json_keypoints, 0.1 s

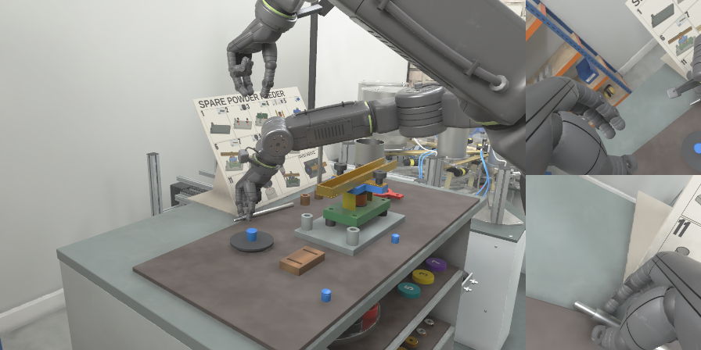R 681 15 19, -17 25 -96, 94 -25 -23, 8, tips 13 25 104, 13 53 105, 6 37 61, -8 34 54, -18 33 47. L 534 139 320, 0 0 -100, -100 0 0, 25, tips 13 -21 105, 20 -58 105, 5 -58 105, -8 -34 56, -18 -33 50. Base. Camera 29 688 397, 64 -71 -29, -75 -67 0
{"right": {"points": [700.9, -14.2, 133.2, 668.0, 18.7, 21.8, 694.1, 11.7, 15.5], "thumb": [12.8, 25.0, 104.1], "index": [13.0, 53.4, 105.3], "middle": [5.7, 37.2, 61.0], "ring": [-8.4, 34.0, 53.8], "little": [-18.4, 33.3, 47.2]}, "left": {"points": [534.4, 139.2, 440.4, 511.5, 139.1, 320.5, 556.3, 139.2, 320.3], "thumb": [12.9, -20.6, 104.6], "index": [19.7, -57.9, 104.9], "middle": [5.4, -58.0, 105.3], "ring": [-8.0, -34.0, 55.9], "little": [-17.7, -33.1, 50.4]}, "base": [0.0, 0.0, 0.000]}

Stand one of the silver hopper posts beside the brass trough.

{"right": {"points": [705.0, -15.1, 132.4, 668.4, 18.3, 22.2, 694.5, 11.3, 15.0], "thumb": [13.0, 24.8, 104.1], "index": [13.0, 53.3, 105.3], "middle": [4.7, 37.2, 62.0], "ring": [-8.4, 34.1, 55.2], "little": [-17.5, 33.2, 47.6]}, "left": {"points": [534.3, 139.1, 440.5, 511.2, 139.1, 320.5, 556.3, 139.2, 320.4], "thumb": [13.1, -19.7, 104.5], "index": [20.2, -57.6, 105.4], "middle": [5.4, -57.7, 105.3], "ring": [-8.0, -34.0, 56.0], "little": [-17.6, -33.1, 50.5]}}
